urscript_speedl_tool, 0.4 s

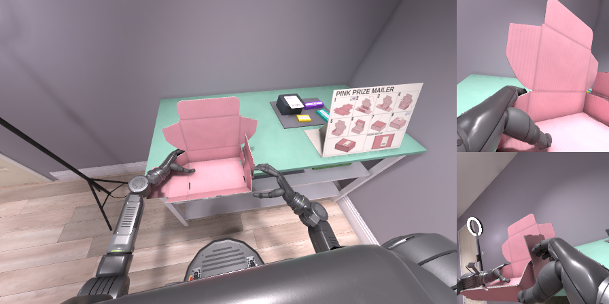R 107 511 264, -97 18 16, 2 -62 79, 81, tips 15 -1 124, 21 96 125, 4 95 125, -13 95 122, -27 93 108. L -163 565 395, 81 50 30, 8 41 -91, 74, tips 25 -3 123, 21 -92 126, 4 -92 126, -12 -93 122, -27 -95 107. Base. Head -10 50. Camera 1390, 0 78 62, 100 0 0

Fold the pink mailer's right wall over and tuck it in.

speedl(in_tool([-0.001, 0.045, 0.070, 0.15, -0.32, -0.14]), a=5) # right
rq_move(41) # right
set_thumb([0.000, 0.000, 0.000]) # right
set_index([0.000, -0.003, -0.001]) # right
set_middle([0.000, 0.000, 0.000]) # right
set_ring([0.000, 0.000, 0.000]) # right
set_little([0.000, 0.000, 0.000]) # right
speedl(in_tool([0.000, 0.000, 0.000, 0.00, 0.00, 0.00]), a=5) # left
rq_move(26) # left
set_thumb([0.000, 0.000, 0.000]) # left
set_index([0.000, 0.000, 0.000]) # left
set_middle([0.000, 0.000, 0.000]) # left
set_ring([0.000, 0.000, 0.000]) # left
set_little([0.000, 0.000, 0.000]) # left
set_base([0.000, 0.000, 0.000])
set_head([0.00, 0.00])
